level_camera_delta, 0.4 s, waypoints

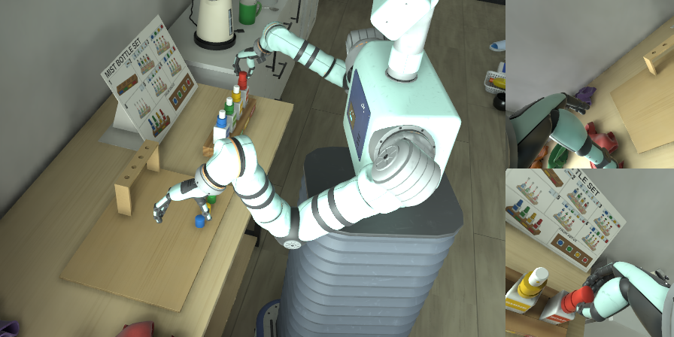R 41 967 1579, -3 100 1, -83 -3 56, 22, tips 11 23 104, 20 58 105, 4 56 105. L -82 823 775, 0 100 0, 100 0 2, 81, tips 13 10 103, 18 -89 104, 3 -89 105. Base. Camera 1926, 5 66 75, 100 -7 0

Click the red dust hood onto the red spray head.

R490466449500500500515t500493500i500506500m500506500 L500500499500500500500 B500500500
